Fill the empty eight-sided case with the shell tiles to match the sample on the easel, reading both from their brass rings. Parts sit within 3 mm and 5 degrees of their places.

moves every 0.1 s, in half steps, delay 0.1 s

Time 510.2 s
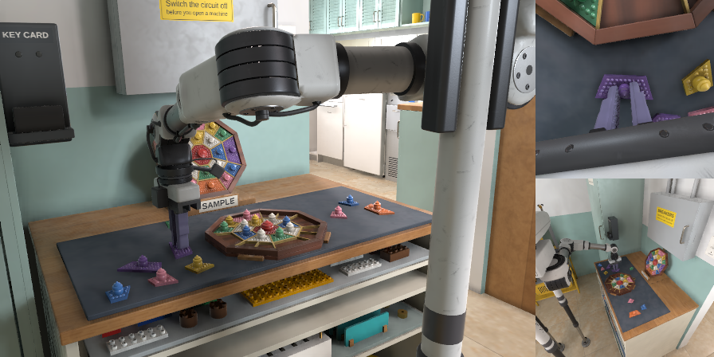C514 R455584463499600499557499418016e497501387

R507452501
R515452504500498500500
R530456508500492500500
R550464513500488500500e506484489
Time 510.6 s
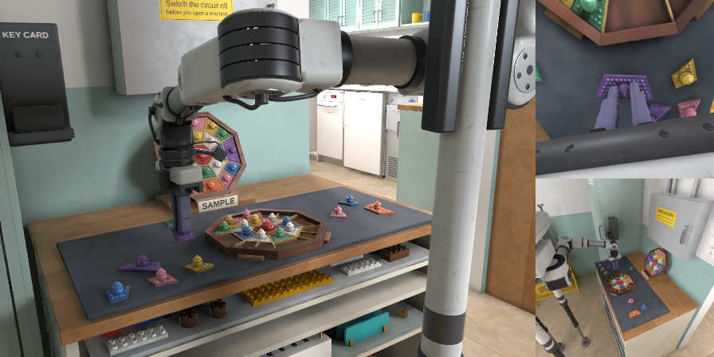C514 R460575464499600499560500420016e498495385

R568478515499484498500e507488486
R578492517499482498500
R574502517500482500500
R562508516500486500500
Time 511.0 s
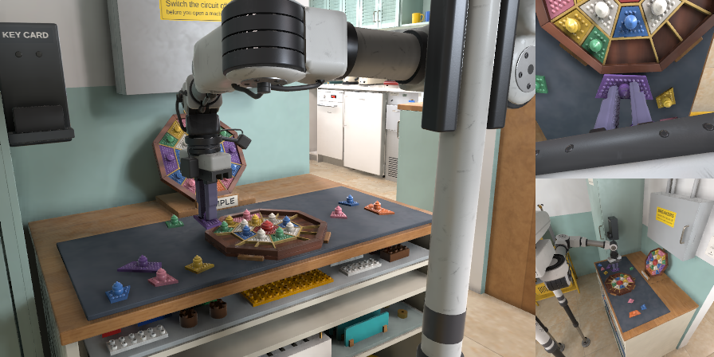C514 R474573467499600499570500428016e499492383

R542516510500490500500
R525524506
R510530502
R503532501
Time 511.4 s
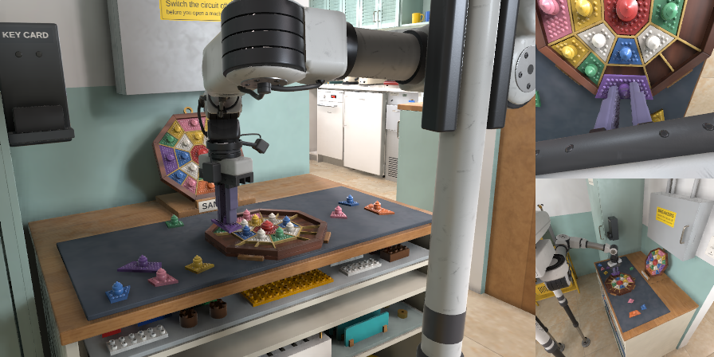C514 R479577468499600499572500430016e498494384

R500522500
hold
hold
hold
R498502501
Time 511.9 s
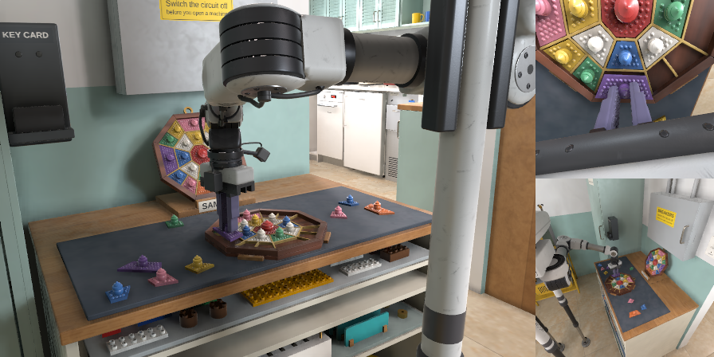C514 R479580468499600499572500430016e498495384

R498506501502498499500
R500510500
R500512500
R500514500
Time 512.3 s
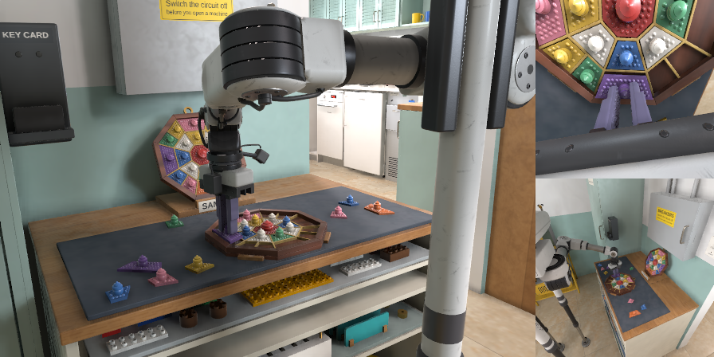C514 R479582468499600500572500431016e498497384

R500514500
R500508500
hold
hold
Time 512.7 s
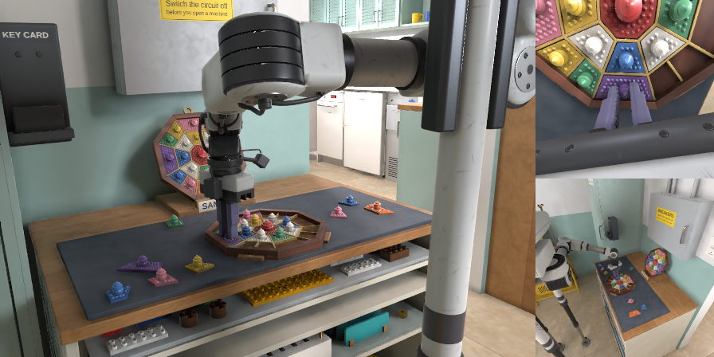C514 R479583468500600500572500431016e498498384

R500502500
R500504500500500500510
hold
hold
hold
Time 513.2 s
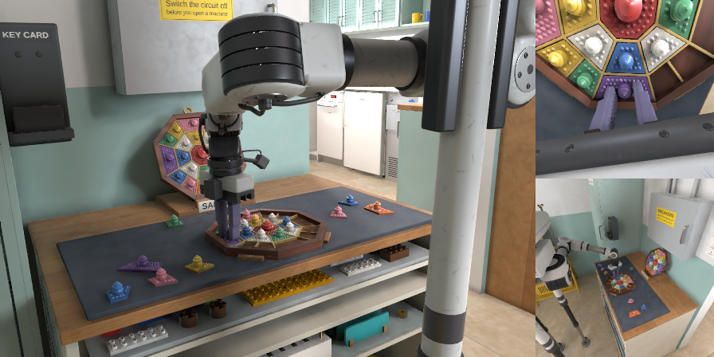C514 R479584468500600500572500431026e498498384

hold
hold
R500482500
R499464498
R494452492
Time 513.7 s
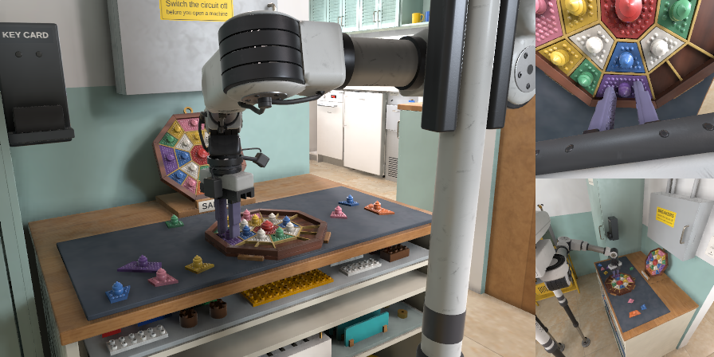C514 R478580468499600500572500431026e498496384

R487454482
R469466461
R450480439
R433488416
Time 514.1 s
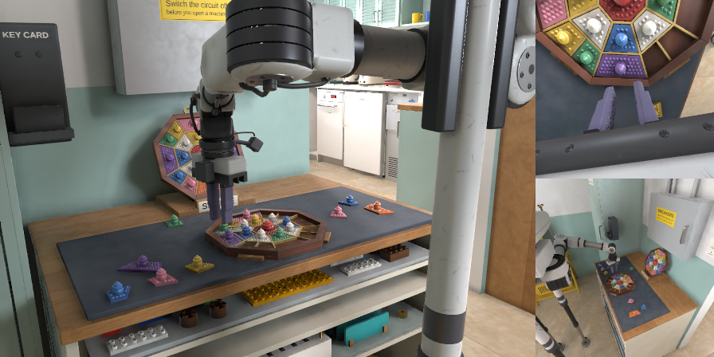C514 R471573459500600500572500431026e501492378

R422488401
R417492393
R415498394500498500500
R415506394
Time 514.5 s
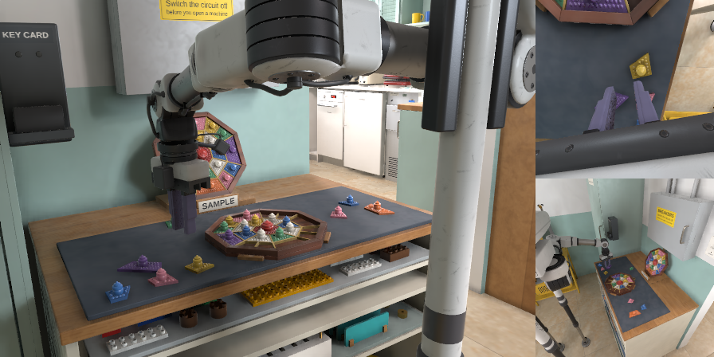C514 R454572438500600500573500431026e507492368

R418508397
R427510406
R441510423
R459510448
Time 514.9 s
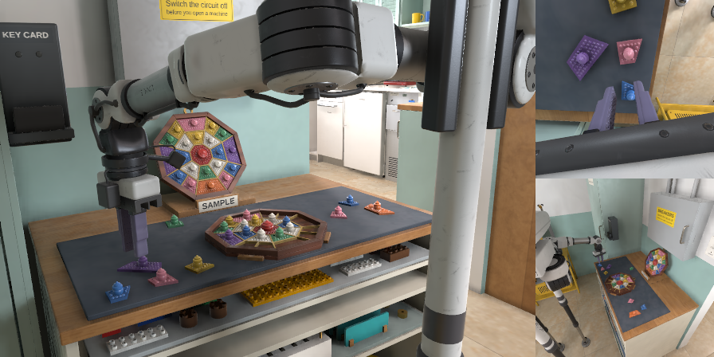C514 R440574420500600500573500432026e509495365

R476508471
R490516487
R497526497
R500522500
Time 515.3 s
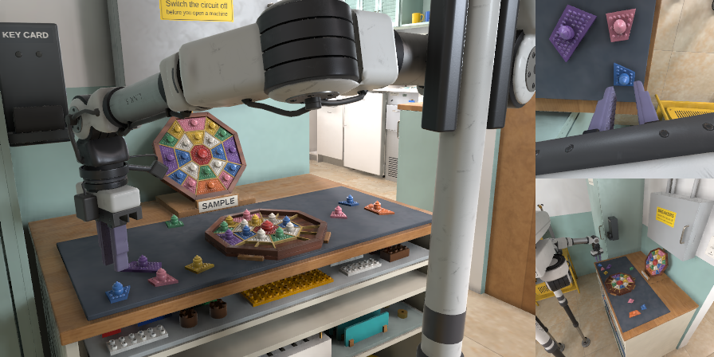C514 R438577417500600499573500431026e509497365

hold
hold
hold
R500514500
R500528500
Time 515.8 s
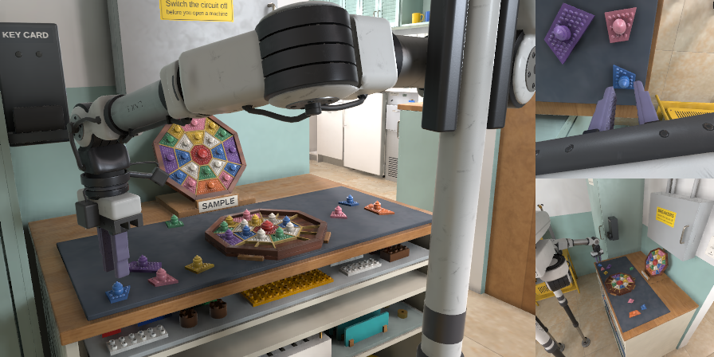C514 R438579417500600499573500431026e509498365

R500536500
R500530500
R500520500501500502500
hold
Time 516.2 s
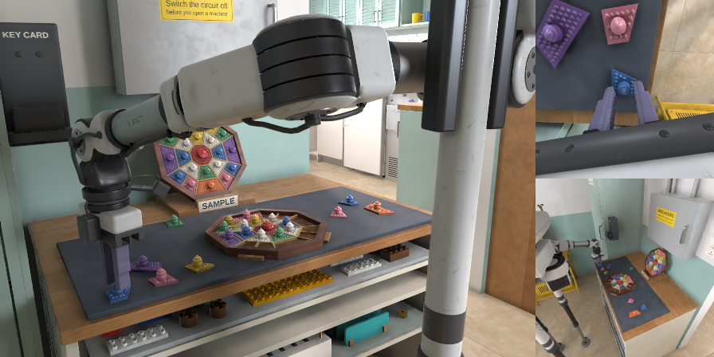C514 R438585417500600499573500431026e508501365

R500500500
R500498500500500500475
hold
R500500500
hold
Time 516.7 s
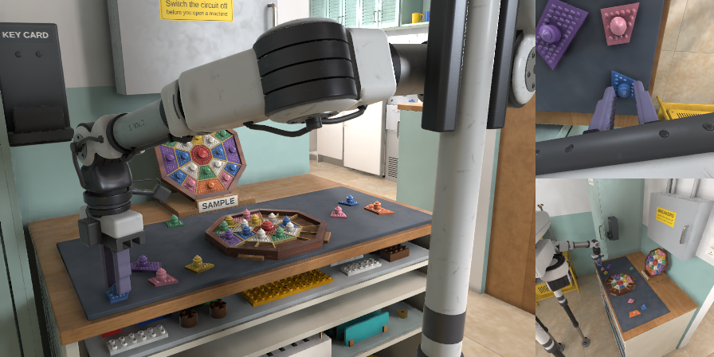C514 R438585417499600500573500431026e508501365

hold
hold
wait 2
R500484500
R500466500
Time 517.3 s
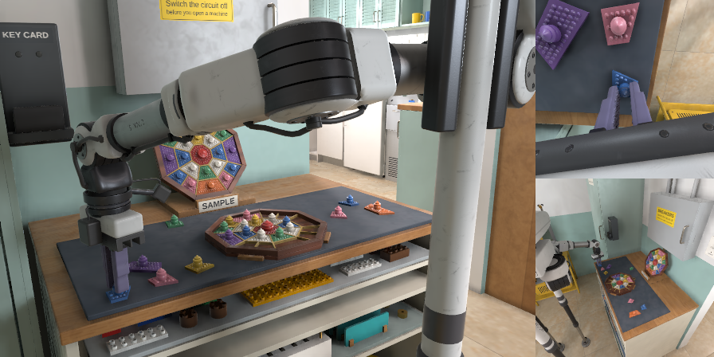C514 R438585417499600500573500431016e509501365

R503452503500494500500
R511452510500486500500e505478496
R524458520500468500500e509476491
R538466531500452500500e506474495
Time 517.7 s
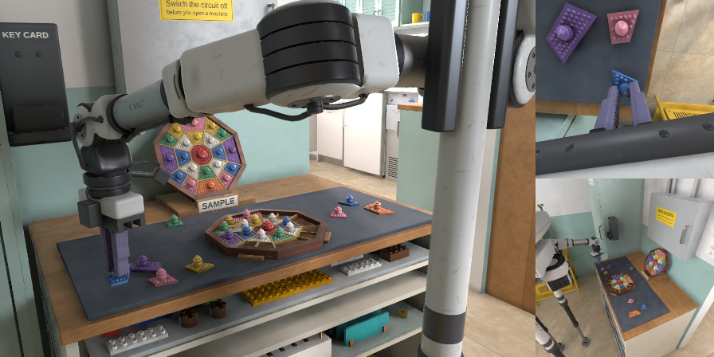C514 R440576418499600499577501437016e510496364

R550476543500434500500e508472494
R558486551501420497500e505478498
R563492553501414497500e503480501
R564494554502414499500e500482504
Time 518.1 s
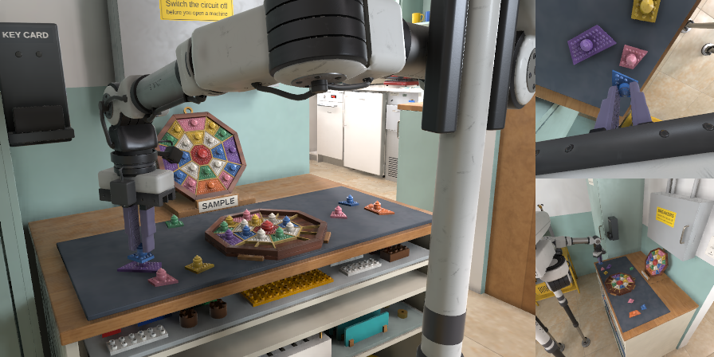C514 R450571427499600499598501481016e511490363

R564496554500414500500
R563498553500412500500
R563500553502412499500
R564502554502414499500
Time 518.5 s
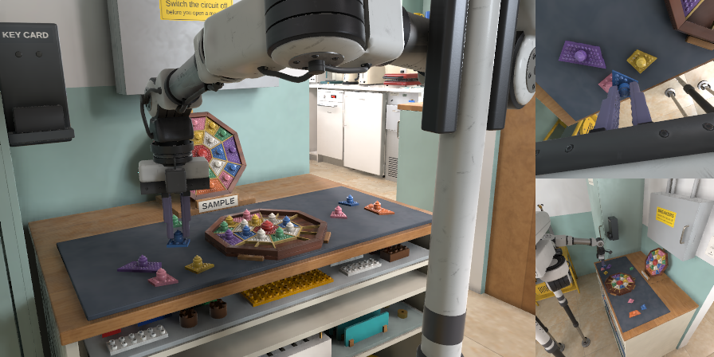C514 R463571438499600499592502540016e510486365

R564504554500414500500
R564506554500414500500
R563506553500412500500e485494524
R561508552502414499500
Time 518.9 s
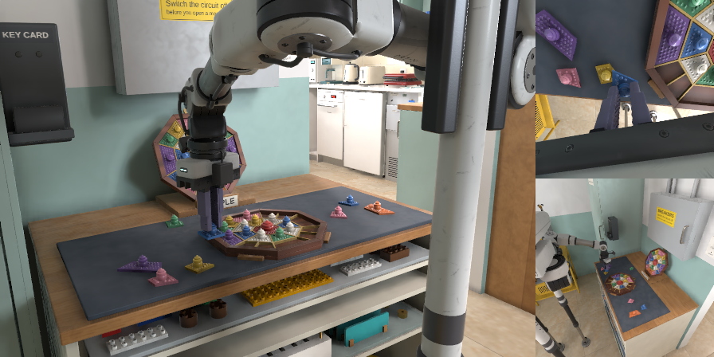C514 R478571450499600499546502589016e507483370

R555508548502424499500
R546508539500436500500
R531514525500456500500
R517524514500476500500
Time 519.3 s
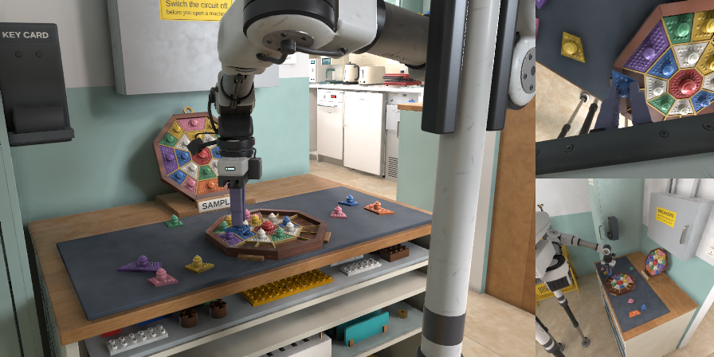C514 R487573458499600499505501600016e504483376

R507530506500490500500
R503530503
R500520500
hold
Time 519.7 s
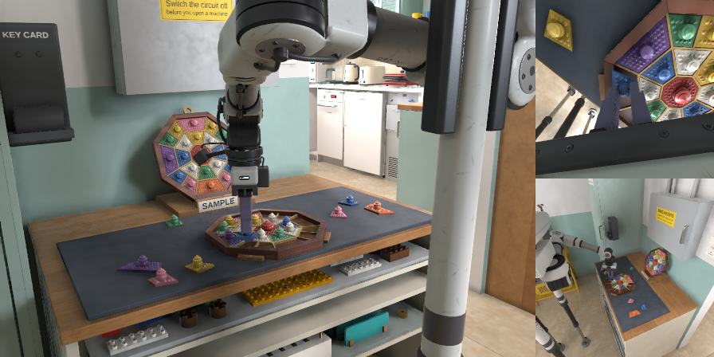C514 R488579459499600499498501600016e503486377

hold
R500500500
hold
R500502500
R500506500501500497500
R500510500
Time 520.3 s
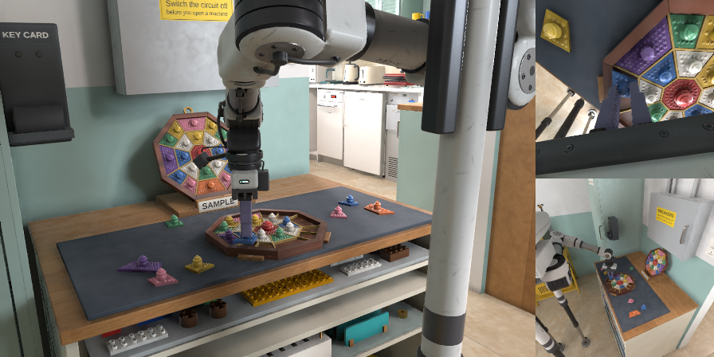C514 R488579459499600499498501600016e503486377

R500512500
R500512500
R500512500
R500508500
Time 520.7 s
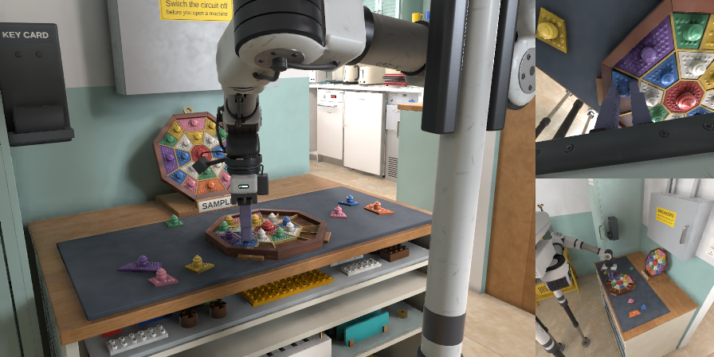C514 R488582459500600499498501600016e502488377

hold
hold
R500500500
R500502500500500500510
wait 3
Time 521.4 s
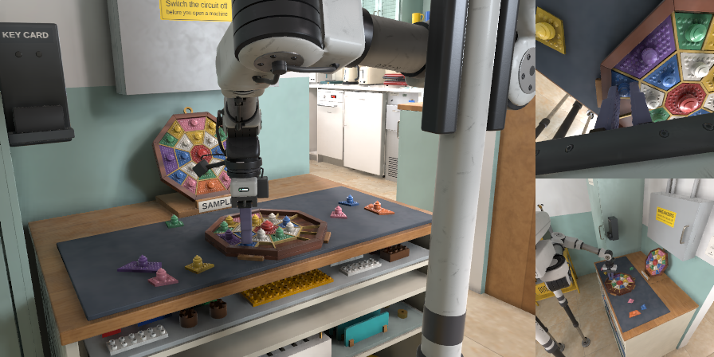C514 R488583459500600499498501600025e502488377

hold
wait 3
R500484500
R501466502
R505456506
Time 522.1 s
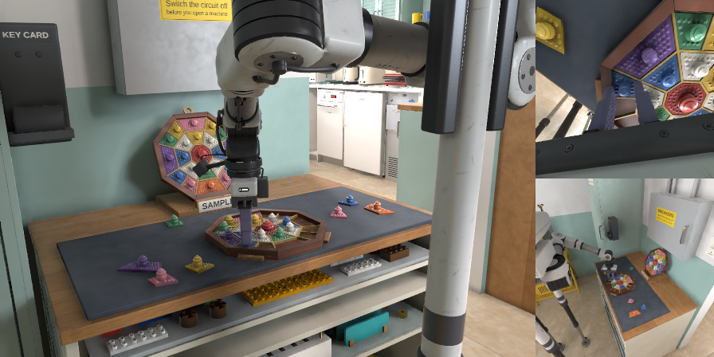C514 R488580459500600499498501600026e503486377

R515460513
R534470531
R553482549500502500500
R573490568e474500558
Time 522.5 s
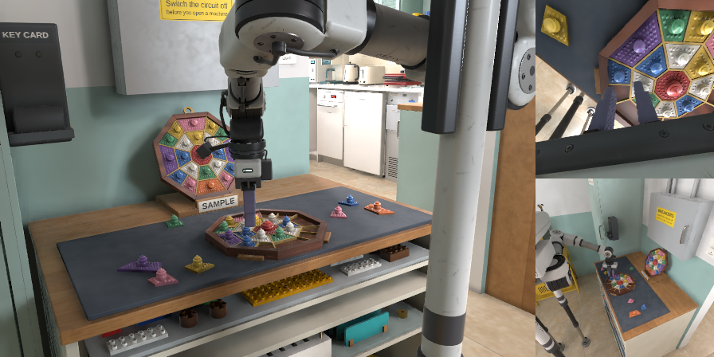C514 R493573464500600499498501600026e502482381

R584492578500502500500e469506571
R589492585500502500500
R589494585
R590498587500502500500
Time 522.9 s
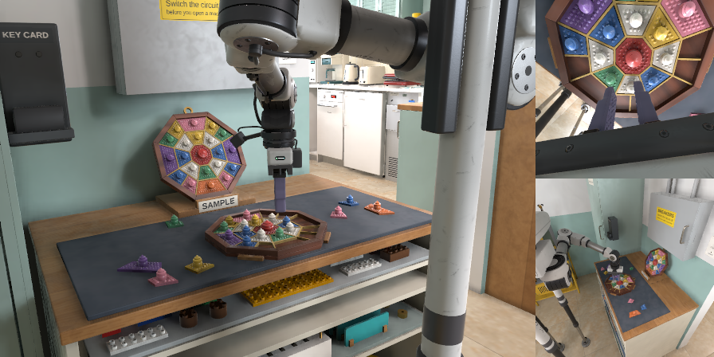C514 R510572480500600499499501600026e495483398

R591504584
R591508584502502499500
R587510581502502499500
R578510575
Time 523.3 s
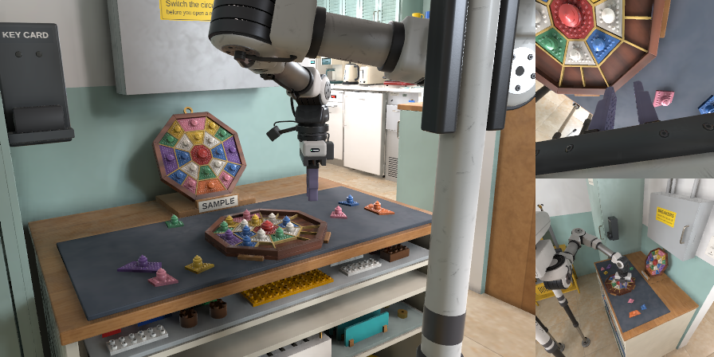C514 R530573499500600500501500600026e493485422

R566510563500502500500
R545508541
R523506522
R509514509
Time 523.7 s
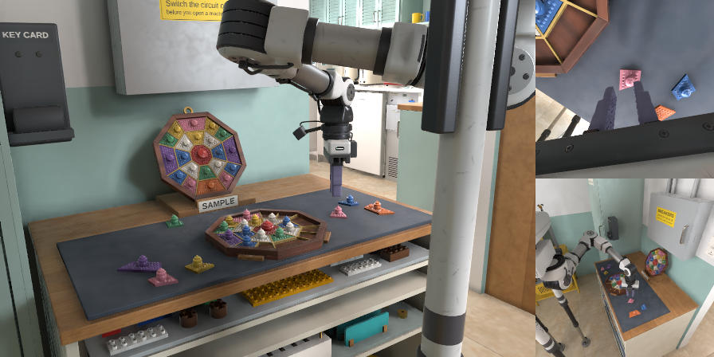C514 R540574508499600499502501600026e494487436

R503524503
R500522500
hold
hold
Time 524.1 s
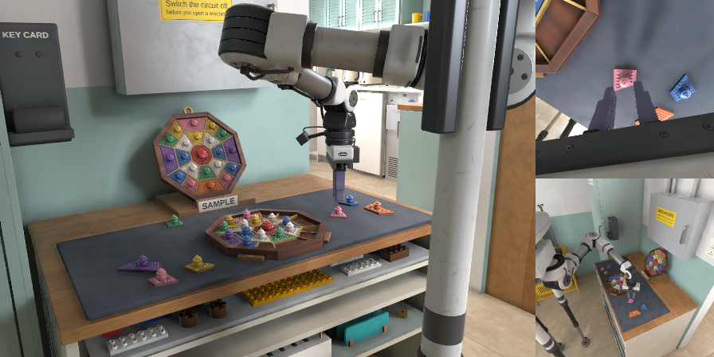C514 R540578509500600500502500600026e494489437

hold
R500514500500502500500
R500528500502504499500
R500536500
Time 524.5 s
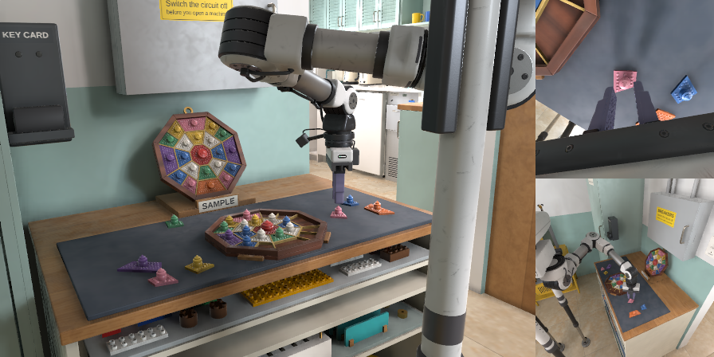C514 R541582508500600500503500600026e493491437

R498530501
R500518500
hold
hold
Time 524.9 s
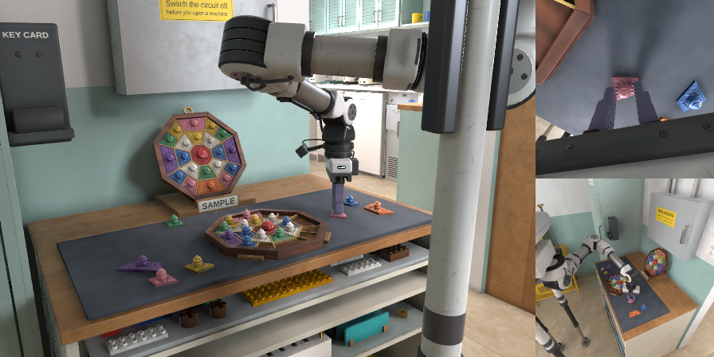C514 R540585508500600500503500600026e493493438

R500500500500500500475
hold
hold
hold
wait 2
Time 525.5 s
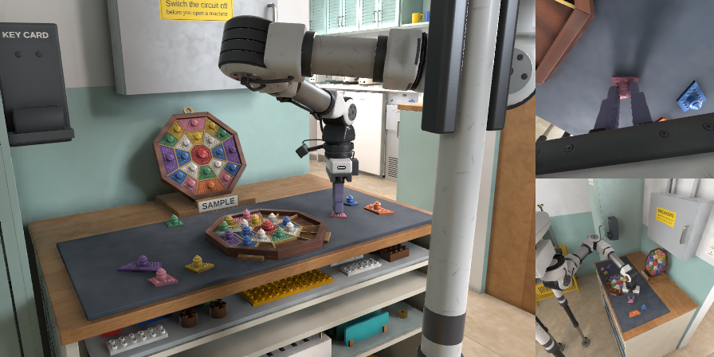C514 R540585508500600500503500600016e493493438

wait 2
R500482500
R500464500
R495454494e498482481
R488454483e497480469
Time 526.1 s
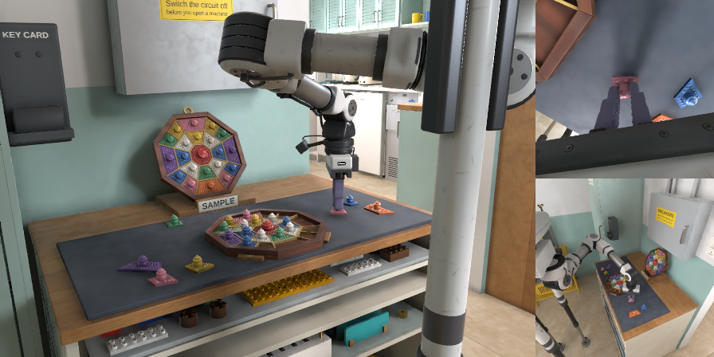C514 R540580508500600501503499600016e493490436

R472456467
R457460449
R440470431500498500500
R430484418
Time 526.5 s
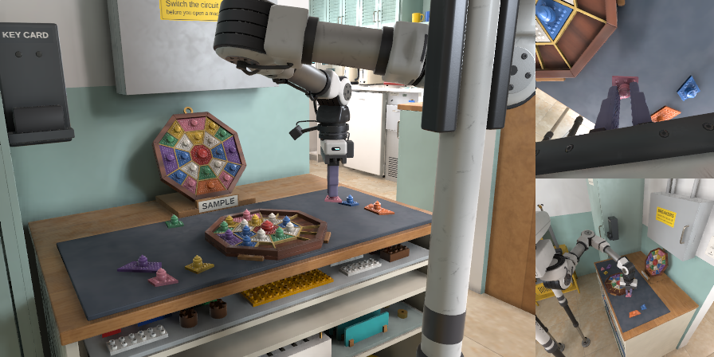C514 R534572501500600501503499600016e493485421

R427492410498496501500
R427496410
R426500413500498500500
R426504413500498500500
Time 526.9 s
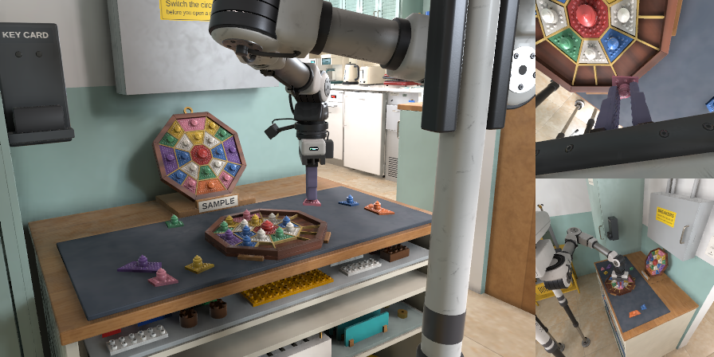C514 R517570481500600501501499600016e496482397

R425506411
R427508412500498500500
R434510422500498500500
R447512436
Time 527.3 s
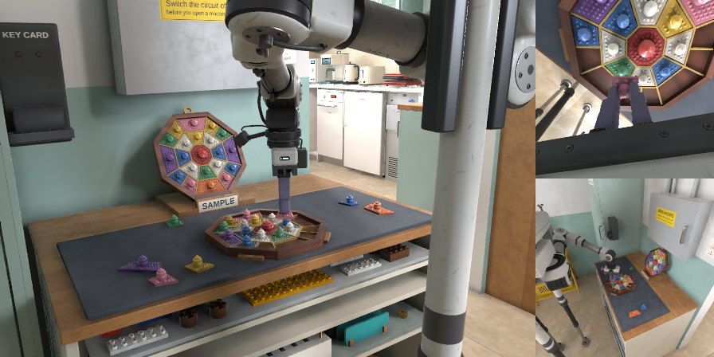C514 R504571465500600501500499600016e504481378

R463518457498498501500
R479526477
R491530491
R497530497
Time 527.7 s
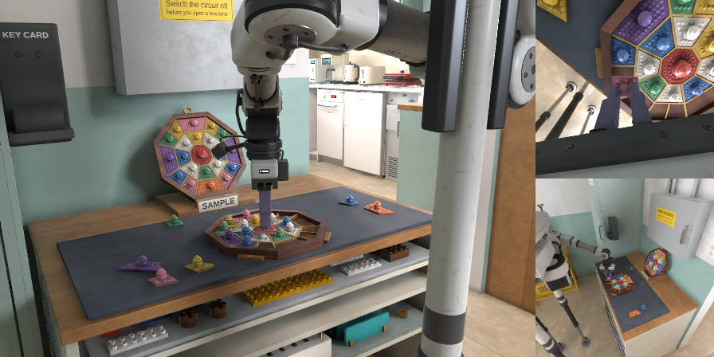C514 R497576457500600500499500600016e505483374

R500520500
hold
hold
R500500500
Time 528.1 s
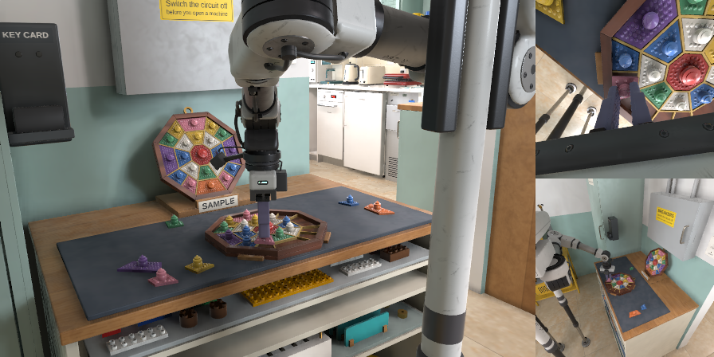C514 R497579457500600500499500600016e505484374

hold
R500504500
R502506499
R502510499
R500512500
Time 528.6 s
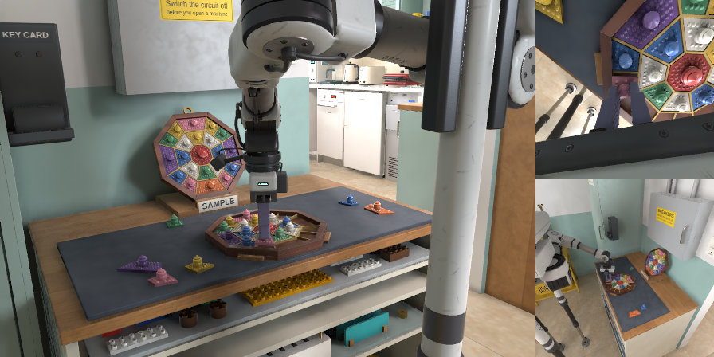C514 R497580457500600500499500600016e505485374

R498514501
R500514500
hold
hold
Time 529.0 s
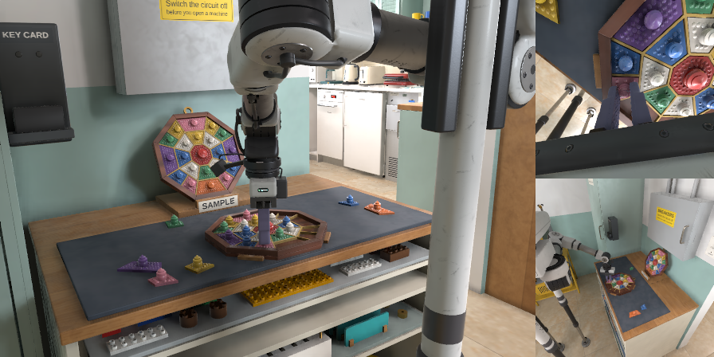C514 R497583457500600500499500600016e504487374

hold
R500502500
R500502500502500499510
hold
hold
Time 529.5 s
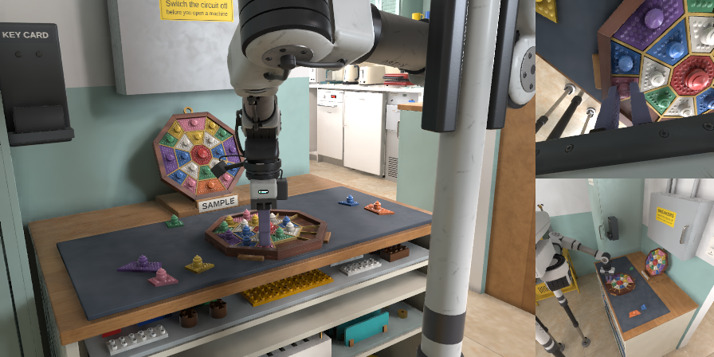C514 R497583457500600501499499600016e504487374

hold
hold
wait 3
R500484500
R501466502
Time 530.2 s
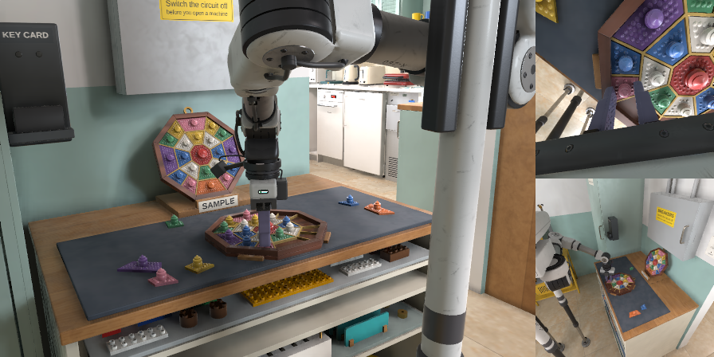C514 R497583457500600501499499600026e504486374

R507456506e507480497
R517458514500502500500e502484505
R536472532500504500500
R558484551497508499500
